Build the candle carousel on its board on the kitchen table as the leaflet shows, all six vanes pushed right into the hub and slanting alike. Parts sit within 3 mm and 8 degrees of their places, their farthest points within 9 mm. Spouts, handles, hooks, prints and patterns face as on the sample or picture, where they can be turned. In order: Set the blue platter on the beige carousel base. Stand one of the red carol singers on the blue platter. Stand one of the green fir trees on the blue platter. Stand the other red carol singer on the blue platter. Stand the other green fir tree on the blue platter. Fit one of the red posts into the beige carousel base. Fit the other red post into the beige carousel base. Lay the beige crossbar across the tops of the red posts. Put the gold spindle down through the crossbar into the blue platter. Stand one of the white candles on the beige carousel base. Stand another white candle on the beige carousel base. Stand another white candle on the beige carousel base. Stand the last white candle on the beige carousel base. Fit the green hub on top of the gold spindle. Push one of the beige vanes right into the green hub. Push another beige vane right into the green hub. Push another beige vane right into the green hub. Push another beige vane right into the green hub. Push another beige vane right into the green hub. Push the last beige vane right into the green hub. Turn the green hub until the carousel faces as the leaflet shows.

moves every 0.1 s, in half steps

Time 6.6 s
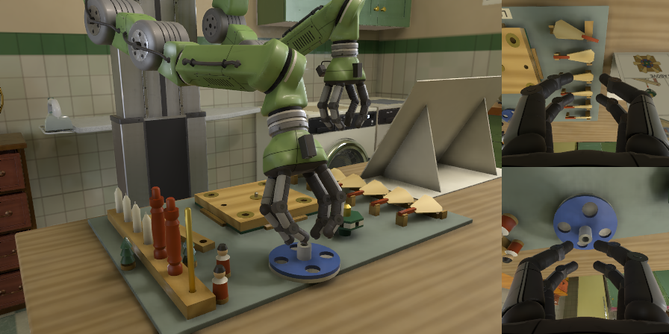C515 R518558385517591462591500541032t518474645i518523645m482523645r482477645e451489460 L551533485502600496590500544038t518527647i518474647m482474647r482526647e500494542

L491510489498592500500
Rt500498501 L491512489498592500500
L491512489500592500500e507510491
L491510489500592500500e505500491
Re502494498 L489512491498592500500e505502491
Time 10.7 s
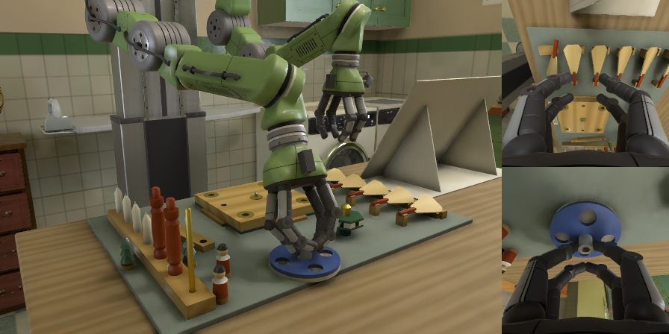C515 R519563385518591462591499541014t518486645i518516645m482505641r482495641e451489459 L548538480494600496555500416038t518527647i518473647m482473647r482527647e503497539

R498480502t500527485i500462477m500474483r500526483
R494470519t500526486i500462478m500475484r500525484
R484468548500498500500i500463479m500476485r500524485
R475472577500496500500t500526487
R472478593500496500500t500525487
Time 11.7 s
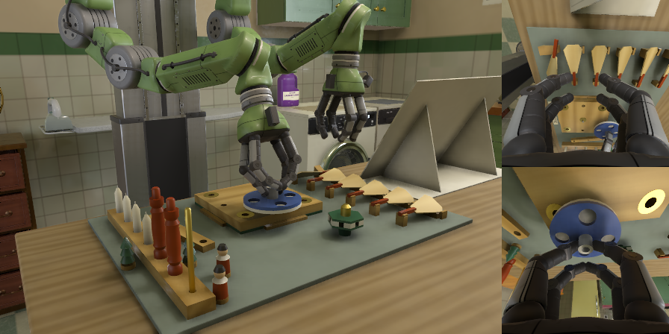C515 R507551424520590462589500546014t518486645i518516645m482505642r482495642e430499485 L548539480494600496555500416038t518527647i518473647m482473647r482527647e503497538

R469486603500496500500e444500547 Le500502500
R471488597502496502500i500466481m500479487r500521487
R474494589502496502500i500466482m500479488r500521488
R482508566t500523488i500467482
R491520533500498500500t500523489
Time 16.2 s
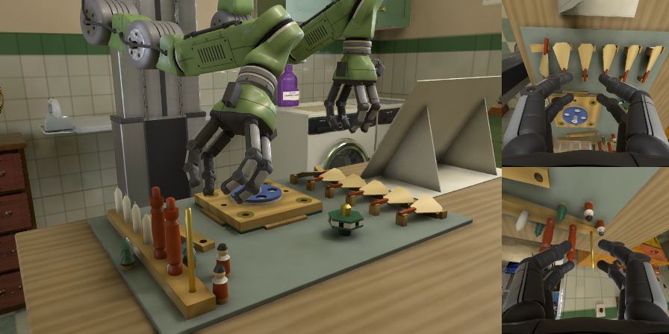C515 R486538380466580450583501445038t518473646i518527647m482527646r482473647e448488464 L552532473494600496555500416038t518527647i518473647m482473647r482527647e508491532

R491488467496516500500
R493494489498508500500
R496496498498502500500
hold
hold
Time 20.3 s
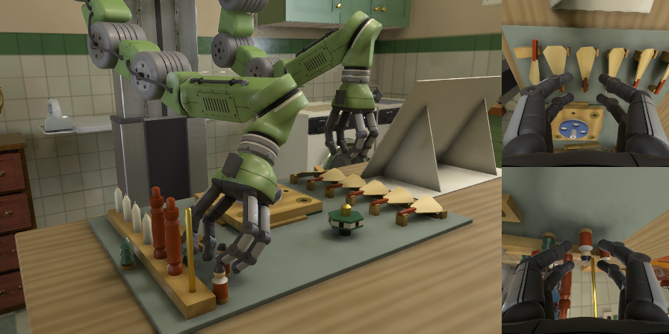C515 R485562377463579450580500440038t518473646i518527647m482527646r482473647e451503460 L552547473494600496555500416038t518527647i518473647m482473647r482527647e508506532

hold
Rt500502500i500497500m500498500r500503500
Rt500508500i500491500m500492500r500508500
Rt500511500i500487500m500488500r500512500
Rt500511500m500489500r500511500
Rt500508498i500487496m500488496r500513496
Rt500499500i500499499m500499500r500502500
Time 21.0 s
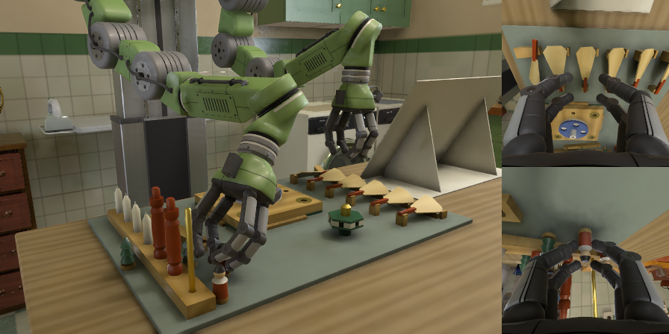C515 R485562377463579450580500440015t518484646i518516647m482514646r482487646e451503460 L552547473494600496555500416038t518527647i518473647m482473647r482527647e508506532

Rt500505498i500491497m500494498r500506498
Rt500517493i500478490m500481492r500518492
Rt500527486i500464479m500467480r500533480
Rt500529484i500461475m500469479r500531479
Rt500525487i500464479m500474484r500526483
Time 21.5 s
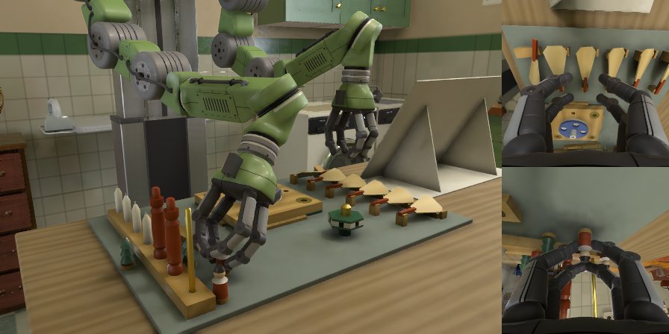C515 R485562377463579450580500440012t518486645i518514646m482505642r482495643e451503460 L552547473494600496555500416038t518527647i518473647m482473647r482527647e508506532

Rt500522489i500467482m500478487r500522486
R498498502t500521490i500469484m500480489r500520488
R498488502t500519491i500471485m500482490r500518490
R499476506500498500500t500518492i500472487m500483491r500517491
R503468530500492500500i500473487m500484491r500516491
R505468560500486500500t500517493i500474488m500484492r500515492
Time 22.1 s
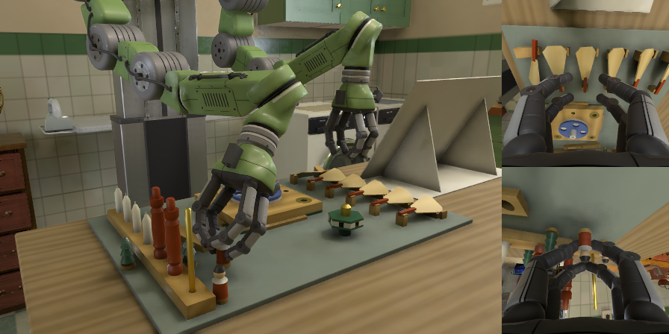C515 R486558380465579449582500443012t518486646i518514646m482506643r482495643e449504463 L552547473494600496555500416038t518527647i518473647m482473647r482527647e508506532

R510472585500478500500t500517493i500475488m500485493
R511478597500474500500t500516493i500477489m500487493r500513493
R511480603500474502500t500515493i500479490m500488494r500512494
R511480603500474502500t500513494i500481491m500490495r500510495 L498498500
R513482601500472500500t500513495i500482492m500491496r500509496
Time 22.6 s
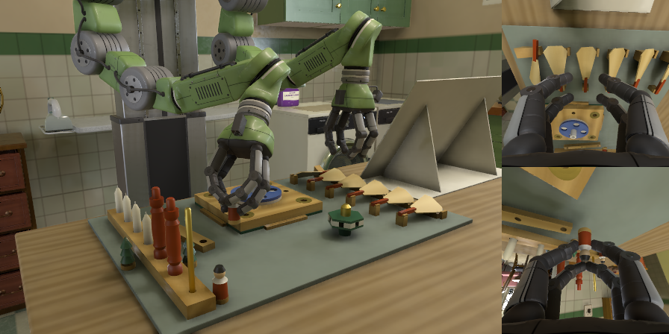C515 R489552405478579442593500463013t518485646i518514646m482506643r482495643e437511481 L552547473494600496555500416038t518527647i518473647m482473647r482527647e508506532

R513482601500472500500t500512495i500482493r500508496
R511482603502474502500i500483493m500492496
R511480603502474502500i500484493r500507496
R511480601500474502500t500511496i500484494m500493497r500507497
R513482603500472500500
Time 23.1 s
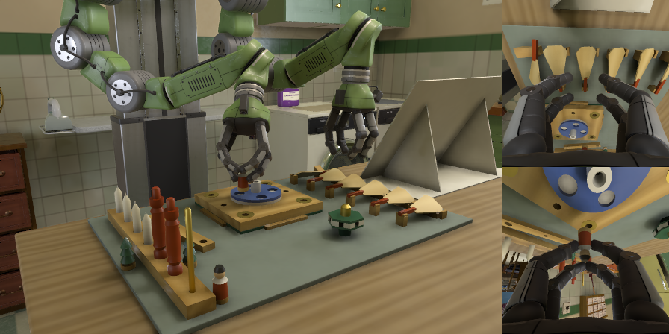C515 R493546433493578438599500488013t518485646i518514646m482506643r482494643e425513493 L552547473494600496555500416038t518527647i518473647m482473647r482527647e508506532

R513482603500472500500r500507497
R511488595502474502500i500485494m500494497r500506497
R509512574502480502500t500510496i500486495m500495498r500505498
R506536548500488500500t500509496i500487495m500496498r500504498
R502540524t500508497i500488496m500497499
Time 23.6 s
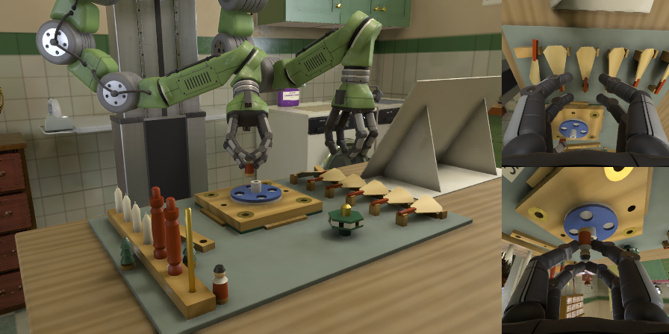C515 R496548454505578438600500509013t518485646i518514647m482506643r482494644e418514498 L552547473494600496555500416038t518527647i518473647m482473647r482527647e508506532

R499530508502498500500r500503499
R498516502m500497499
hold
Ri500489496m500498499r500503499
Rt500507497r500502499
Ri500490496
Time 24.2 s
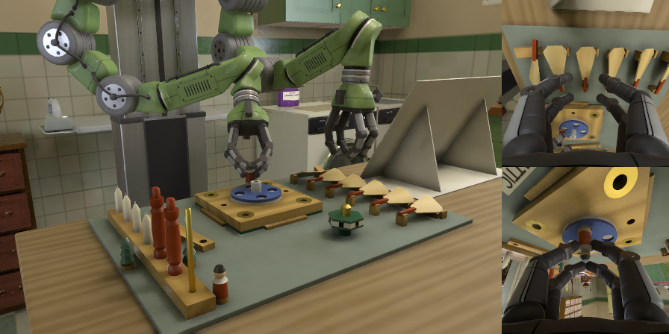C515 R497552455506579439600500510014t518485646i518515647m482507644r482494644e417516498 L552547473494600496555500416038t518527647i518473647m482473647r482527647e508506532

R498502500500500498500m500498499
R498504498502498496500i500489496r500503499
R498506498t500509497i500488495m500496498r500504498
R498506500i500487495m500495498r500505498
R500504502
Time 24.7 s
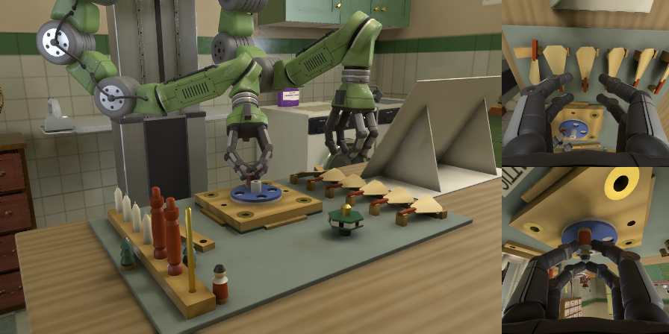C515 R497553455507579440599499510014t518485646i518514647m482507644r482494644e416517498 L552547473494600496555500416038t518527647i518473647m482473647r482527647e508506532

R498504502m500496498
Rt500508497i500488496m500497499r500503499
R498500500i500489496m500498499
Rt500507497i500490496r500502499
Rm500499499r500501499
Rt500505498i500493497
R498502502t500502499i500497499m500499500r500501500
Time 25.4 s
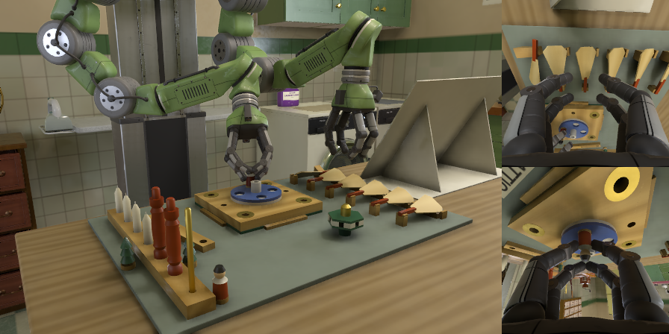C515 R497554455507579440599499510014t518485646i518515647m482507644r482493644e416517498 L552547473494600496555500416038t518527647i518473647m482473647r482527647e508506532

Rt500499500i500501500m500500501r500500501
Rt500499500i500501500m500501500r500499500
R498500500t500498500i500502500m500502500r500498500
Rt500498500i500502500m500503500r500497500
Rt500494500i500506500m500508501r500492501
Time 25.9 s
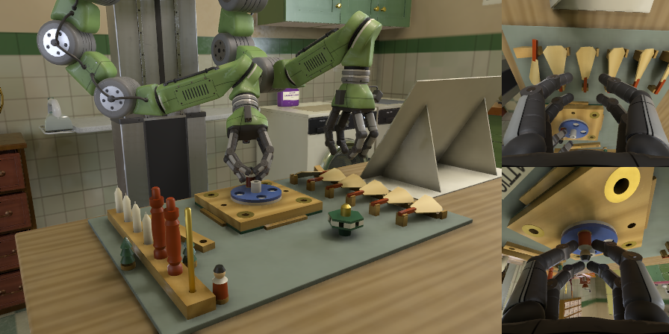C515 R497554455507579440599499510020t518482647i518518647m482510644r482491644e416517498 L552547473494600496555500416038t518527647i518473647m482473647r482527647e508506532

R498498502t500491500i500509500m500514502r500485502
R498494502t500493500m500513502r500486502
R498482500m500510501r500490501
R496472496500502500500r500495501
R484460481504508500500r500497500
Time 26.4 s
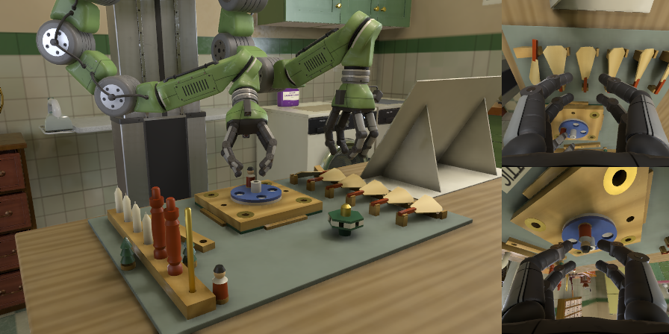C515 R496550454507580440600499509036t518474647i518526647m482525646r482476647e416516498 L552547473494600496555500416038t518527647i518473647m482473647r482527647e508506532

R470454459510516501500m500502500
R454458436518526500500
R442468419522532500500
R438474411522534498500
R438474411522534498500
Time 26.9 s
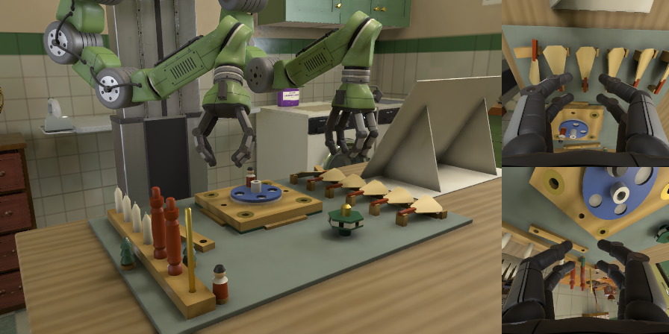C515 R482541434494589456598498483036t518474647i518526647m482526646r482474646e420511494 L552547473494600496555500416038t518527647i518473647m482473647r482527647e508506532

R438472411522534496500
R438472411522536494500
R438474411521534492500
R436474411519534492500
R436474411519534490500
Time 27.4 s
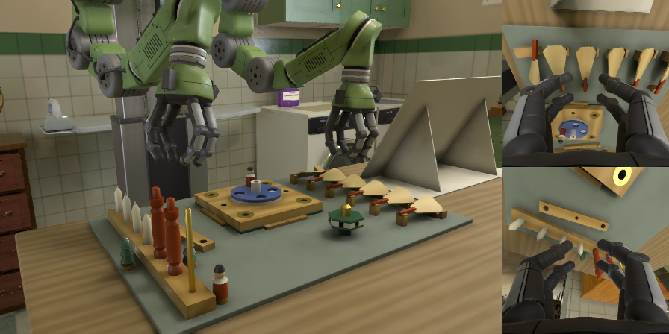C515 R466534410489597479588499452036t518474647i518526647m482526646r482474646e425503480 L552547473494600496555500416038t518527647i518473647m482473647r482527647e508506532

R436474411519534488500
R436478413517534488500
R438488417515532489500
R445510427513528487500
R454536440511524489500
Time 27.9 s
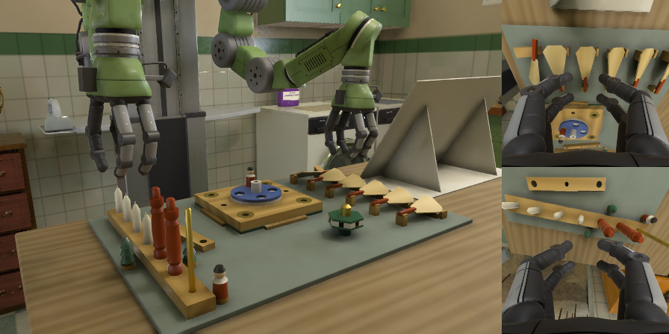C515 R450533388498600498569500428036t518474647i518526647m482526646r482474646e425496459 L552547473494600496555500416038t518527647i518473647m482473647r482527647e508506532

R470556461505516493500
R484568479502508496500
R493572495
R498568502498502498500
R500554504
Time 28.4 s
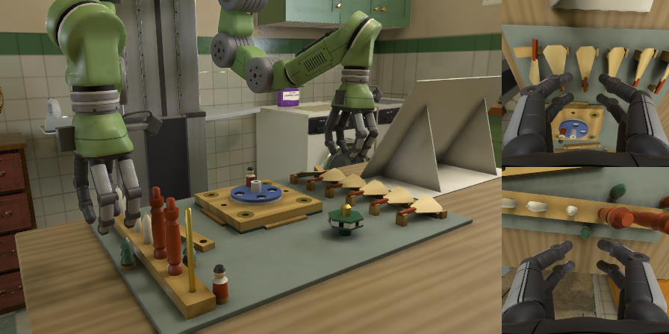C515 R447552383501600501564500424036t518474647i518526647m482526646r482474646e423505455 L552547473494600496555500416038t518527647i518473647m482473647r482527647e508506532

R500534504498500500500
R500516502
hold
hold
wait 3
R500498504
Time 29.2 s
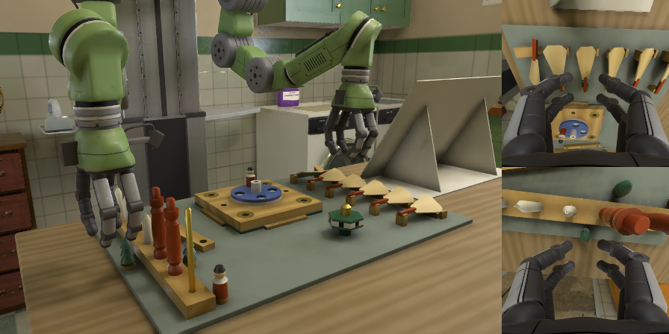C515 R447555383500600500565500424036t518474647i518526647m482526646r482474646e423508455 L552547473494600496555500416038t518527647i518473647m482473647r482527647e508506532

hold
hold
hold
R500506502
R500516502
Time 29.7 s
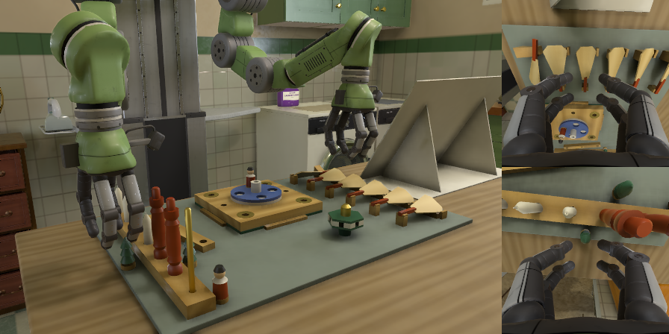C515 R447556384500600500565500424036t518474647i518526647m482526646r482474646e423509456 L552547473494600496555500416038t518527647i518473647m482473647r482527647e508506532

R500526502
R500534502
R500530502
R500520502
R498510502
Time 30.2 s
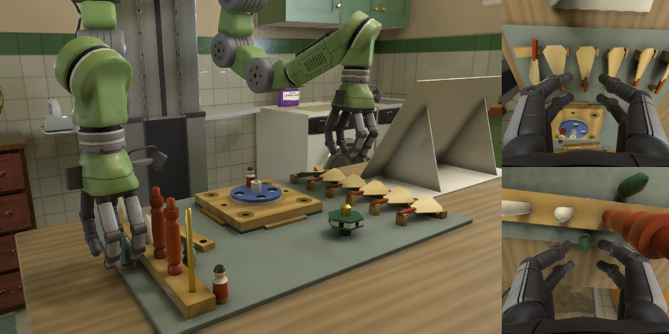C515 R447563384500600500565500424036t518474647i518526647m482526646r482474646e423511456 L552547473494600496555500416038t518527647i518473647m482473647r482527647e508506532

hold
hold
hold
R500498502500498502500t500506500i500493499m500495500r500505500
Rt500511500i500488499m500490500r500511500
R500498502500500500500t500512500i500488499m500489500r500511500
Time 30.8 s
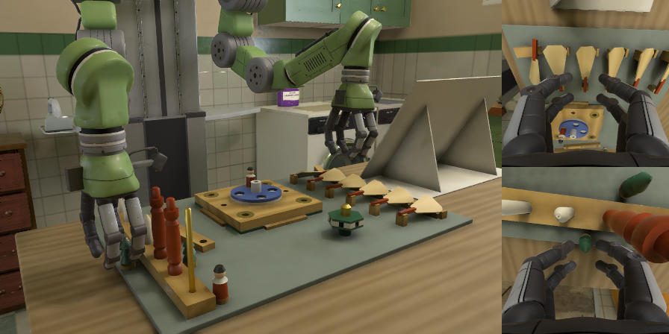C515 R447564384500600500565500424026t518479647i518521647m482522646r482478646e423511456 L552547473494600496555500416038t518527647i518473647m482473647r482527647e508506532

Rt500505500i500495500m500494500r500505500
Rm500496500r500505500
Rt500507497i500491496m500493497r500508497
Rt500520491i500473487m500476488r500525488
Rt500529483i500460475m500464477r500536476
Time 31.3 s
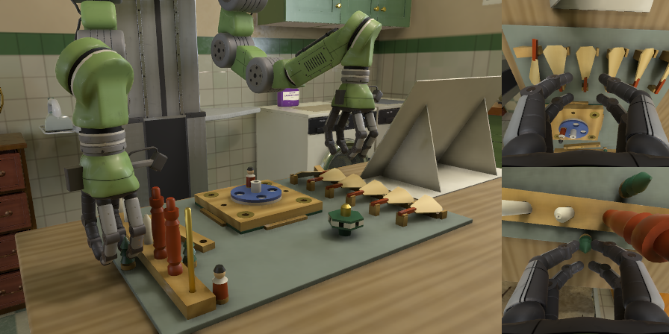C515 R447563384500600500565500424014t518486646i518515646m482508643r482494643e423512456 L552547473494600496555500416038t518527647i518473647m482473647r482527647e508506532

Rt500529484m500471481r500529480
Rt500527486i500463478m500474485r500525484
R498492502t500525487i500464479m500476486r500524485
R498480502t500524487i500465480m500477487r500523486
R500460504t500523489i500467482m500479488r500522488
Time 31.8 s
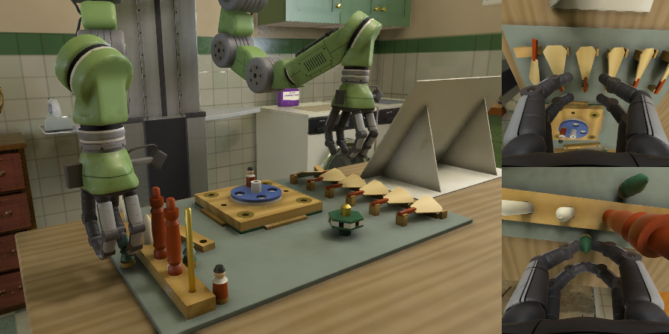C515 R447562384500600500565500424012t518487646i518515646m482505642r482495642e423511456 L552547473494600496555500416038t518527647i518473647m482473647r482527647e508506532

R501436506t500522489i500468483m500480489r500520488
R506422520t500521490i500469484m500481490r500520489
R514420543500498500500i500470485m500482490r500518490
R522440568500496500500t500520491i500471486m500483491r500517491
R530470590502496500500t500519491i500472486m500484491r500516491
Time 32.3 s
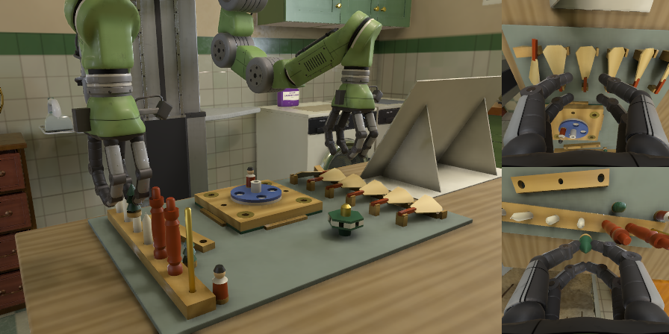C515 R450544392500600499566499425012t518487646i518515646m482506642r482495642e423505461 L552547473494600496555500416038t518527647i518473647m482473647r482527647e508506532

R535494599502494502500t500518492i500473487m500485492r500515492
R539506599502494502500t500517492i500474488m500486493r500514493
R545510594502496500500i500475488m500487493r500513493
R552512590502496500500t500516493i500476489m500488494
R560512585502494500500r500512494
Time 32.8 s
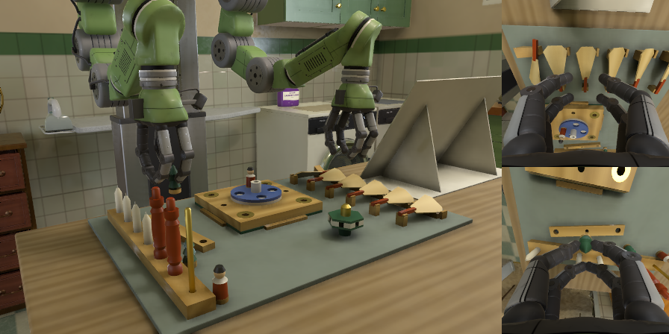C515 R462545418500600499570499428013t518486646i518515646m482506642r482495643e422509478 L552547473494600496555500416038t518527647i518473647m482473647r482527647e508506532

R568512582502494500500i500477490
R573510576502494500500t500515493m500489495
R577510571
R574512566502496498500i500478490m500490495r500511494
R566518558502494498500t500515494r500510495
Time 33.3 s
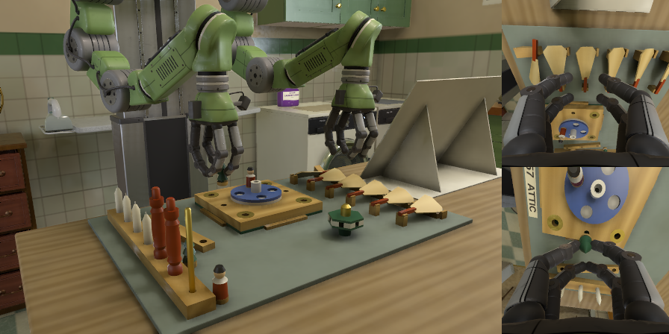C515 R482548438499600500573500432013t518486646i518515646m482506643r482495643e426513484 L552547473494600496555500416038t518527647i518473647m482473647r482527647e508506532

R546522540i500479491
R520524518t500514494
R503518506
Rt500513494i500480492m500492496r500509496
Ri500481492r500508496
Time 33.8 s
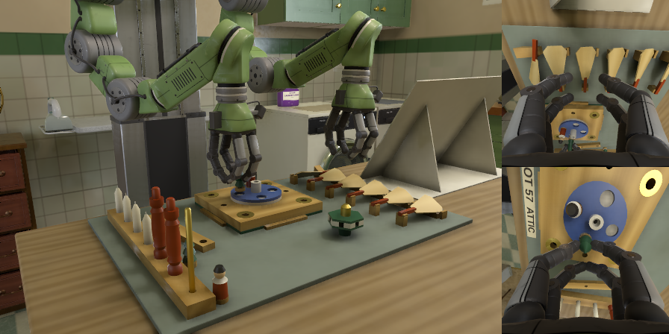C515 R488553443500600500574500433013t518486646i518515646m482506643r482495643e428517484 L552547473494600496555500416038t518527647i518473647m482473647r482527647e508506532

hold
R498500502t500512495m500493497
R498502502
R498506500502500502500
R496508500
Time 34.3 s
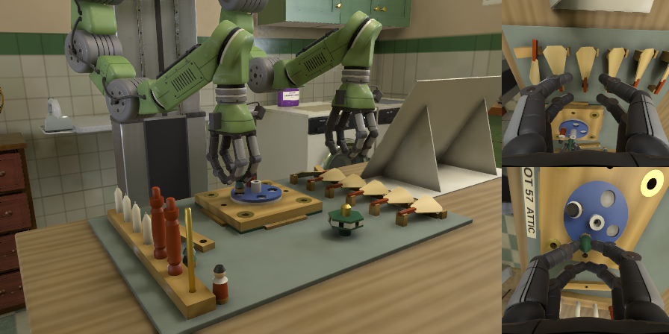C515 R488554443499600501574501433013t518486646i518515646m482506643r482495643e429517484 L552547473494600496555500416038t518527647i518473647m482473647r482527647e508506532

R496508500i500482493r500507497
R498506502e500498502
R498506502e498492502 Le500500500
hold
Rt500511495i500483493m500494497r500506497
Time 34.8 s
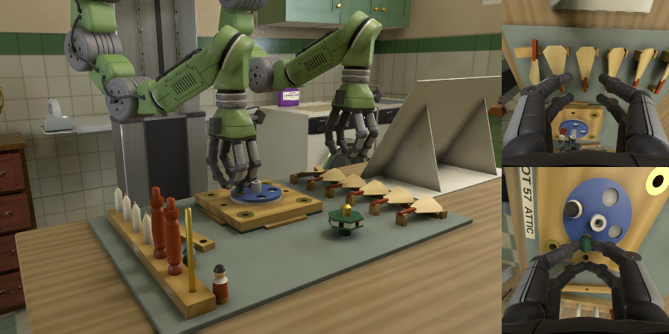C515 R488556443499600501574502433013t518486646i518515646m482506643r482495643e428517485 L552547473494600496555500416038t518527647i518473647m482473647r482527647e508506532

hold
hold
hold
Rt500512495i500481492m500492497r500508496
R498500500
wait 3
R496500502t500506497i500490496m500496498r500504498
Rt500501500i500499500m500499500r500501500
R498500500t500499500i500501500m500501500r500499500
